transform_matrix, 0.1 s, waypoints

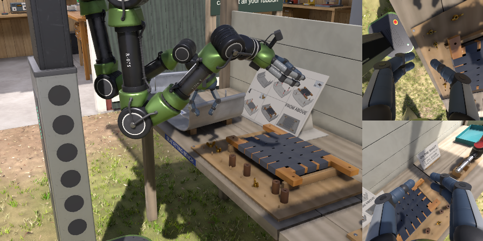R 507 -418 1131, 71 -48 -51, -61 -78 -13, 31, tips 0 -25 146, 12 23 146, -12 23 146. L 394 -70 936, -2 -2 -100, 88 -48 -1, 32, tips 0 25 145, 12 -24 147, -12 -24 147. Base. Camera -232 -1230 1401, 39 85 -36, 91 -42 -2
right matrix: 0.337 -0.615 0.713 0.507 -0.409 -0.778 -0.477 -0.418 0.848 -0.131 -0.513 1.131; gripper: 0.031; thumb: 0.000 -0.025 0.146; index: 0.012 0.023 0.146; middle: -0.012 0.023 0.146
left matrix: 0.481 0.877 -0.022 0.394 0.876 -0.481 -0.022 -0.070 -0.030 -0.008 -1.000 0.936; gripper: 0.032; thumb: 0.000 0.025 0.145; index: 0.012 -0.024 0.147; middle: -0.012 -0.024 0.147
base: 0.000 0.000 0.000

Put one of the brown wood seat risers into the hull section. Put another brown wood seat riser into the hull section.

right matrix: 0.335 -0.614 0.715 0.505 -0.409 -0.778 -0.477 -0.418 0.849 -0.133 -0.511 1.133; index: 0.012 0.024 0.147; middle: -0.012 0.024 0.147
left matrix: 0.468 0.884 -0.022 0.393 0.883 -0.468 -0.021 -0.069 -0.029 -0.009 -1.000 0.937
